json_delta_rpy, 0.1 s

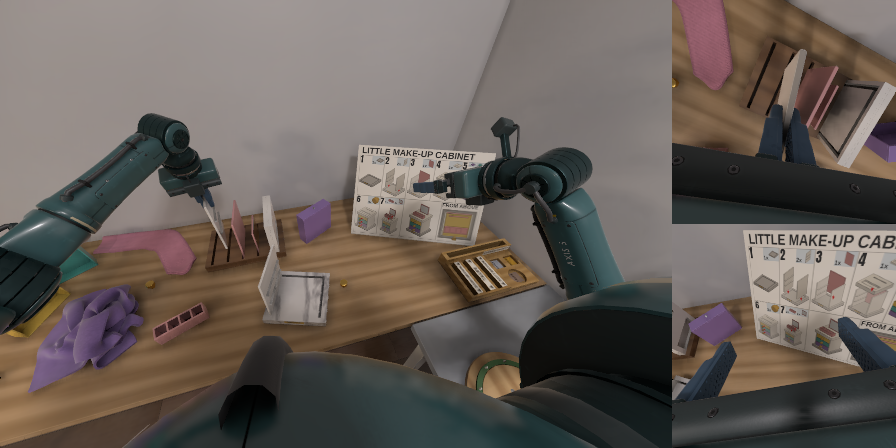R 463 -361 302, 82 7 -56, 9 -100 -1, 110. L 646 188 215, 26 4 -97, 21 -98 1, 6. Base. Head -15 44. Camera 109 -21 586, 69 -19 -69, -26 -97 0

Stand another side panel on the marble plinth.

{"left": {"position": {"x": -11.9, "y": -0.6, "z": 22.8}, "rotation": {"roll": -2.1, "pitch": 1.5, "yaw": 7.5}, "grip": 0.00}}
